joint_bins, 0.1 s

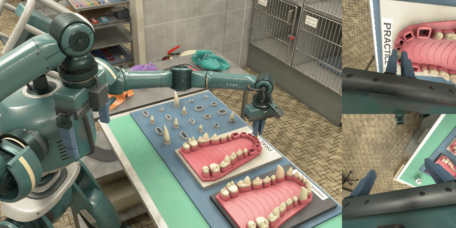R joints 164 38 -116 97 -33 109 -125, 299 -186 477, 0 0 -100, 0 100 0, 110. L joints 75 44 -62 46 -110 95 -53, 579 458 90, 0 0 -100, -78 -62 0, 10. Torso joints 395. Base. Camera 654 -656 910, -29 77 -57, 94 35 -1

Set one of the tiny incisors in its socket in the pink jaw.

128 128 128 128 128 128 128 255 127 128 128 128 128 127 128 1 128 128 128 128
